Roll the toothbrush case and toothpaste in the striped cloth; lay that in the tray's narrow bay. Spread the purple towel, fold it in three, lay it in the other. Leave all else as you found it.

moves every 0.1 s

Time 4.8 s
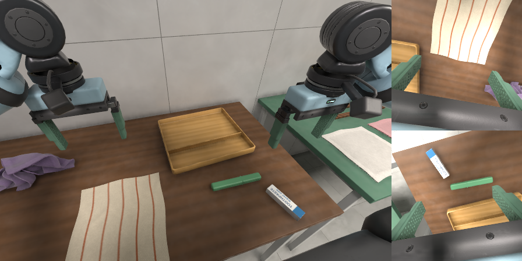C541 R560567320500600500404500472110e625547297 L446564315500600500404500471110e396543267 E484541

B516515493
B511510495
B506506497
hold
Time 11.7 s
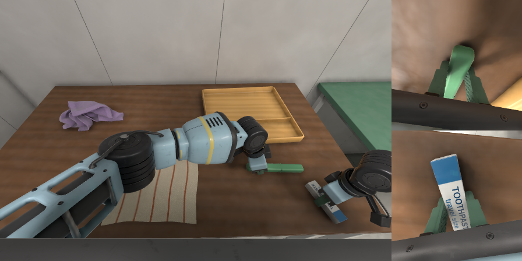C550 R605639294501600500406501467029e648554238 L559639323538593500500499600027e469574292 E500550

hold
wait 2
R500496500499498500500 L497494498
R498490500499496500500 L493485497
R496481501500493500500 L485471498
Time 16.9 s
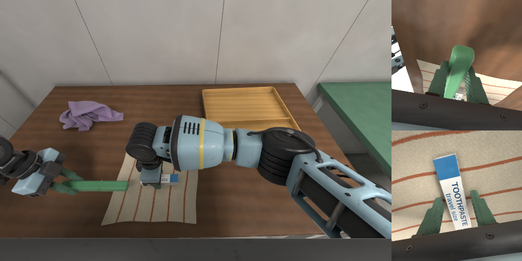C550 R473636310500600500503500400044e548575297 L413623297538593501498500600027e358549233 E500550

R513473491500500500507 L507500500
R525479483 L520501500
R537488474500500500508 L533502500
R544494470 L540502501
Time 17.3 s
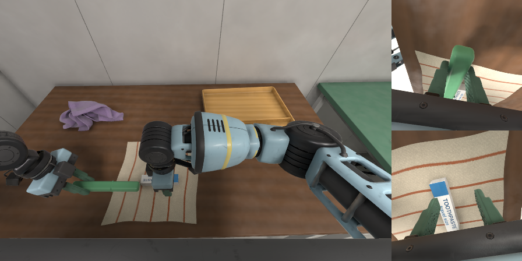C550 R483627302500600501503501400057e560573299 L421624297537593501498500600027e359551237 E500550

R544495469499500500503 L544502501
R535498473 L544502500500500499500e511509530
R524501478 L544502500
R511505483 L543503500
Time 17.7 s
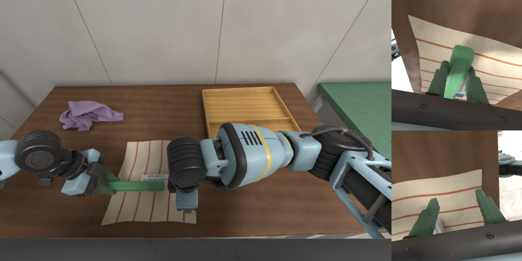C550 R499626290499600501503501400060e574575298 L443625298537593501498500600027e363555250 E500550

R502508487 L540506500
R498508490 L527511501
R498508490e496502499 L515518501
R498508489 L506523501
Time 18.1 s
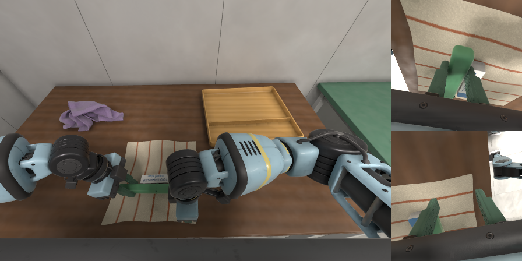C550 R498629285500600500503500400060e574577298 L453632299537593501498500600027e369561259 E500550

R497508490 L501524502
R497508490 L499518504
R498508490 L499511507
R499506492 L500505507
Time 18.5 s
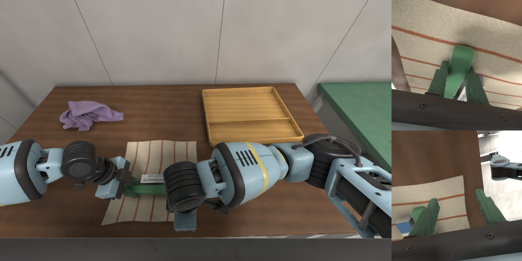C550 R497633281500600500503500400060e572580297 L453639301538593501498500600027e371565261 E500550

R499505494 L500503506500500500510
hold
hold
hold
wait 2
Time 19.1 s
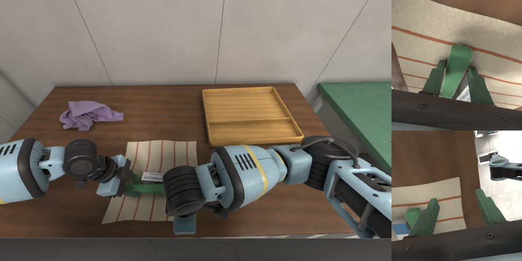C550 R497634280500600500503500400060e572581296 L453639302538593501498500600037e371565262 E500550

L499498500500499502500
L499492500500499504500
L499483498500500506500
L496478494500500509509e501487507
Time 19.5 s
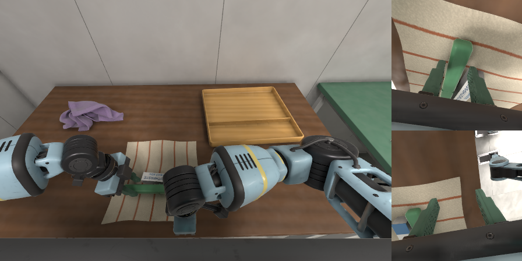C550 R497634280500600500503500400060e572581296 L453635302533594501497500600037e372564263 E500550

L489481486500500511500
L482487478500500511516
L478493471500500511500
L477497467499500511503
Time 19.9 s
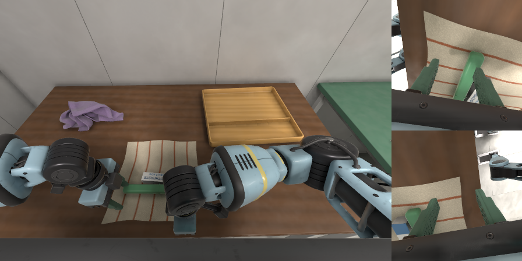C550 R497634280500600500503500400060e572581296 L446629293517599501497499600057e369559260 E500550

L481504467499500511500
L487510470500500510500
L494512478500500508500
L498510486500500505500
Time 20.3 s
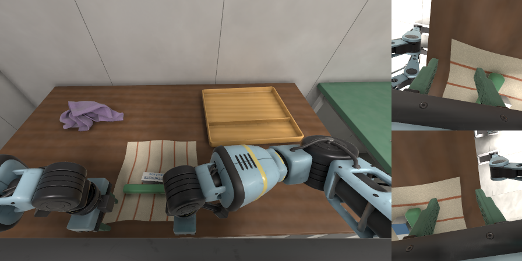C550 R497634280500600500503500400060e572581296 L441632280502600501497499600060e368560257 E500550

L500506493
hold
hold
R500504501500500500489 L498504502500500500489
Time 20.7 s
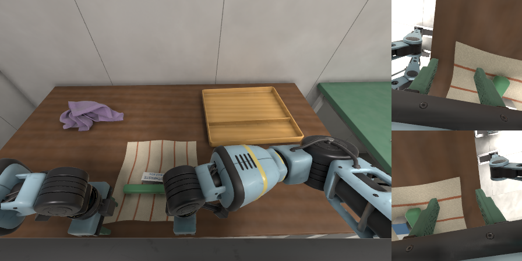C550 R497634280500600500503500400060e572581296 L440634278501600500497500600060e368562258 E500550

R499508503500500500472 L496509504500500500472
R499511504 L495512505
R500512504 L495512505
R500511502 L498510503
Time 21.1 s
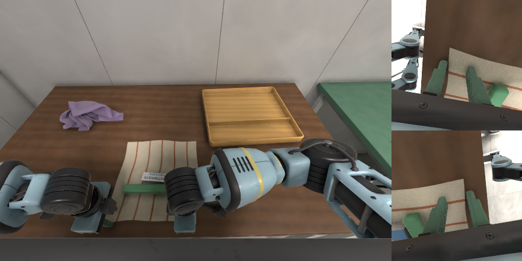C550 R497639282500600500503500400032e572582295 L438638280500600500497500600032e368563257 E500550

R500508501 L499508501
R500505500 L500506500
R500503500
R500503500 L500504500
hold
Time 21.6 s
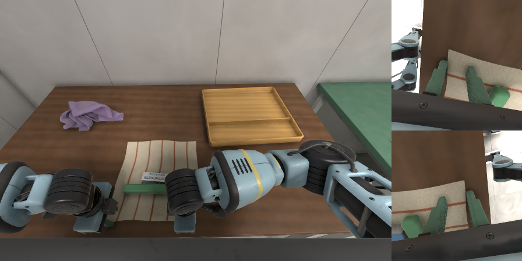C550 R497640282500600500503500400032e572583295 L438640281500600500497500600032e368563257 E500550

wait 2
L500503500
R500502500500500500492 L500502500500500500492
R500502501 L500502501
R500502503500500500491 L500502503500500500490
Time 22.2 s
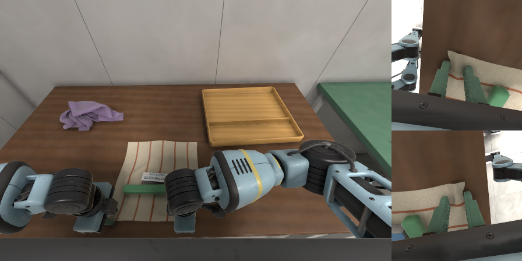C550 R497640282500600500503500400018e572583295 L438640281500600500497500600020e368563258 E500550

R500502504 L499502504500500500492
R500502503500500500494 L499502504500500500490
R500503503 L499502504
R500503503500500500495 L500502504500500500495
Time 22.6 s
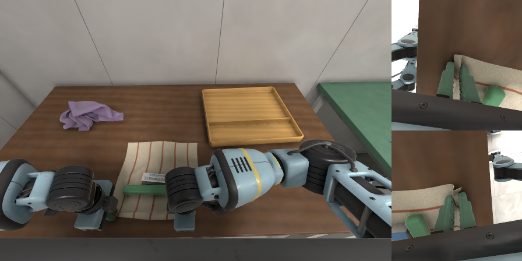C550 R497640283500600500503500400005e572583295 L438640282500600500497500600004e369563258 E500550

R501502504500500500495 L500502504500500500495
R501503503
hold
hold
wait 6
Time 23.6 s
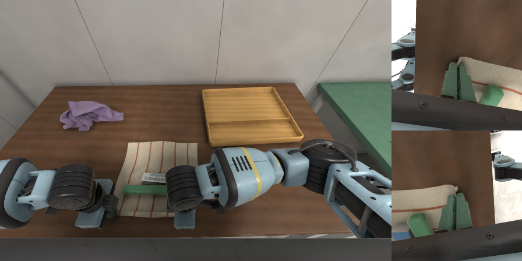C550 R497640284500600500503500400002e572583295 L438640283500600500497500600002e369563258 E500550

R501496504498501500500 L499496504499500500500
R501489508496501499500 L499489508497500500500
R500479516492500499500 L499479515492500500500
R500473523488500499500 L499474522487500500500
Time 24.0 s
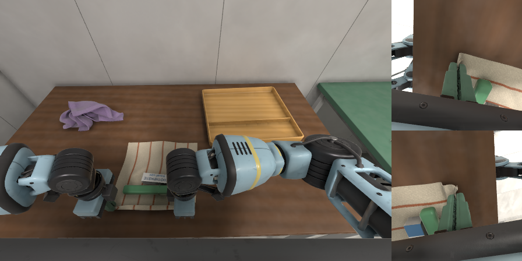C550 R497633289501600491502491400002e573580297 L438633287500600491497509600002e370561260 E500550

R501478530484500500500 L499479530484500500500
R500488534483500500500 L500488533483500500500
R500499533485500499500 L500498532485500500500
R499506529488500499522 L500505528488500500522
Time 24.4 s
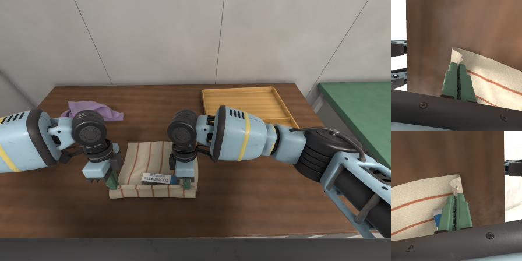C550 R497629302501595468502468405002e570576298 L438629301501595468497532595002e377560271 E500550

R499507520492500500500 L500508520492500500500
R500505513496500500500 L500506513496500500500
L500503506498500500500
R500501501
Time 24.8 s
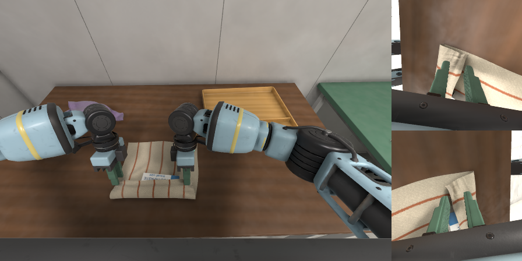C550 R497631307501593462502462408024e566576298 L438631306502593462497538592024e382562276 E500550

hold
hold
hold
hold
R500499508 L500499508501500500500
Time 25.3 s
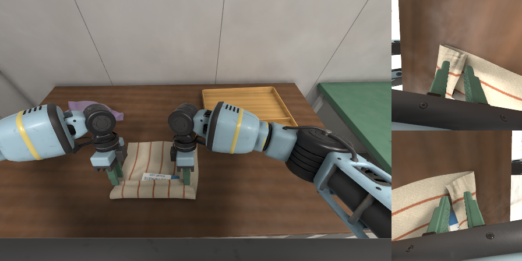C550 R497631308501593462502462407024e566576298 L438631306502593462497538593024e382562276 E500550

R500497518501500500510 L500497518502500500510
R499496533505500500500 L501496532505500500500e511494512
R499497545509500500519 L501496544509500501527e514493515
R500498552513500500500 L502497552513500500500e515495515
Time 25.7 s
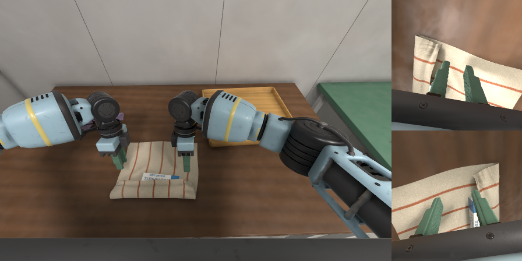C550 R496630323501596471502471404051e562572300 L438629322501596472497528596028e386560281 E500550

R500500555516500501512 L503500554516500500536
R499503554518500501500 L503504553517500500500
R499508549516500500500 L503508548516500500500
R499510536512500500500 L501510536512500500500
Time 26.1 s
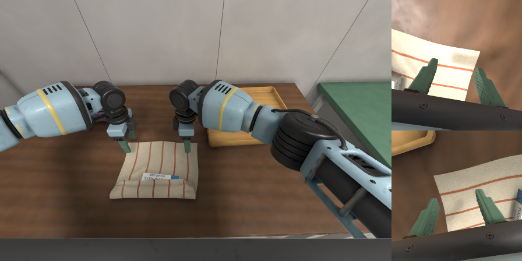C550 R496631345501600493502493400060e555568301 L439631344501600494497506600060e392561286 E500550

R500509523509500500500e494497500 L500509522508500500500
R500506511 L500506510505500500500
hold
hold
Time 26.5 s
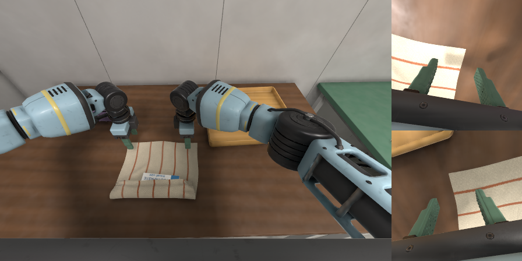C550 R496633349501600499502499400060e553567301 L438633348501600500497500600060e394562287 E500550

hold
R502504498500501500489 L500504499500500500488
R504508496500500500472 L500508499500500500472
R505512496 L500512498
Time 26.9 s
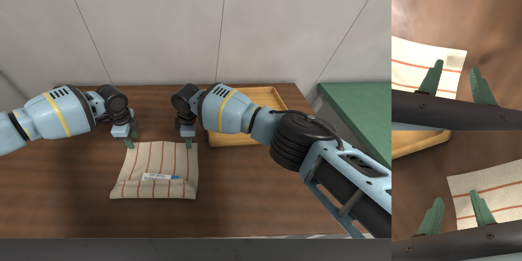C550 R497635349501600499502499400043e554568300 L438635347501600500497500600044e394563287 E500550

R505512497 L500512498
R503511498 L500511499
R501508499 L500508500
R500505499 L500505500
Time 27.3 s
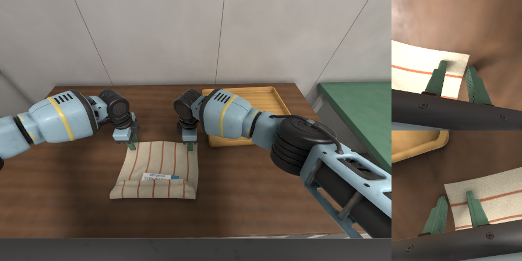C550 R498640348501600499502499400032e556571300 L438639347501600500497500600032e395565287 E500550

R500503500 L500505500
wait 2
L500504500
L500504500500500500500
R500503499500500500492 L499503499500500500492
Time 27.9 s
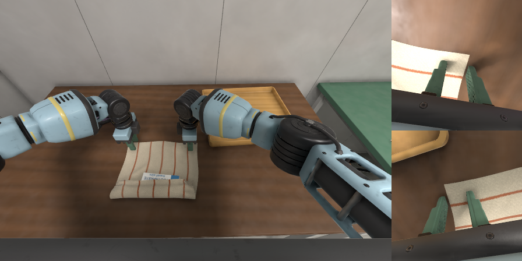C550 R498640348501600499502499400032e555571300 L438639347500600500497500600032e395565287 E500550

R500503498 L500503498
R500503498500501500486 L500503498500500500486
R500503498 L499503498
R500503498501500500493 L499503498500500500493
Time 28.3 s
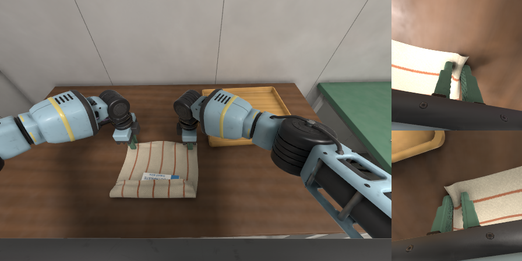C550 R498640347501600499502499400015e556571300 L438639346500600500498500600016e395565287 E500550

R501503497 L499503497
R501503497500500500495 L499503497501500500495
R501503497 L499503497
R501503498 L499503498
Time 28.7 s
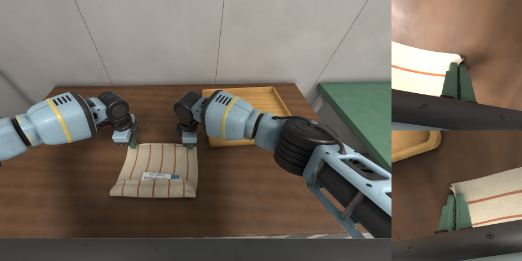C550 R498640346500600500502500400002e558571300 L438639345500600501498499600002e394565286 E500550

hold
hold
hold
R500496496 L499496495499500500500
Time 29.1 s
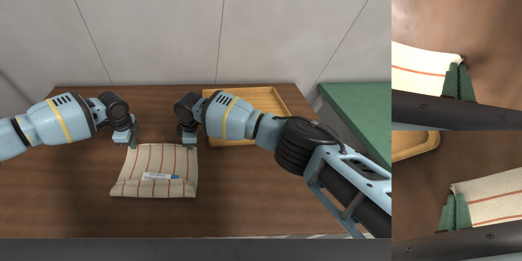C550 R498640345500600500502500400002e558571300 L438639345500600501498499600002e393565286 E500550

R500488492 L499488490
R501473487 L500473484
R501464480 L500463477
R501461472501499501500 L499460470
